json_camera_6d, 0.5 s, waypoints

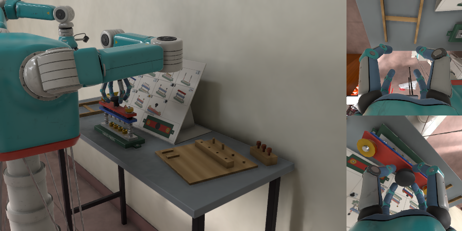R -206 -62 1302, 0 95 32, -54 -27 80, 50, tips 0 -31 123, 31 0 123, 0 32 123, -31 0 123. L -446 -214 1536, 1 95 32, 99 3 -12, 67, tips 0 40 123, 40 0 123, 0 -40 123, -41 0 123. Base. Camera 506, -1 -95 -32
{"right": {"position": [-0.206, -0.062, 1.302], "rotation": [-0.843, 0.173, -0.509, -0.538, -0.268, 0.799], "gripper": 0.050, "thumb": [0.000, -0.031, 0.123], "index": [0.031, 0.000, 0.123], "middle": [0.000, 0.032, 0.123], "ring": [-0.031, 0.000, 0.123]}, "left": {"position": [-0.446, -0.214, 1.536], "rotation": [0.120, -0.316, 0.941, 0.993, 0.029, -0.117], "gripper": 0.067, "thumb": [0.000, 0.040, 0.123], "index": [0.040, 0.000, 0.123], "middle": [0.000, -0.040, 0.123], "ring": [-0.041, 0.000, 0.123]}, "base": [0.000, 0.000, 0.000]}

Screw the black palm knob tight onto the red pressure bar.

{"right": {"position": [-0.207, -0.062, 1.303], "rotation": [-0.823, 0.182, -0.537, -0.567, -0.261, 0.781], "gripper": 0.037, "thumb": [0.000, -0.028, 0.123], "index": [0.026, 0.000, 0.122], "middle": [0.000, 0.026, 0.122], "ring": [-0.026, 0.000, 0.122]}, "left": {"position": [-0.446, -0.214, 1.536], "rotation": [0.120, -0.316, 0.941, 0.993, 0.029, -0.117], "gripper": 0.067, "thumb": [0.000, 0.040, 0.123], "index": [0.041, 0.000, 0.123], "middle": [0.000, -0.040, 0.123], "ring": [-0.041, 0.000, 0.123]}, "base": [0.000, 0.000, 0.000]}
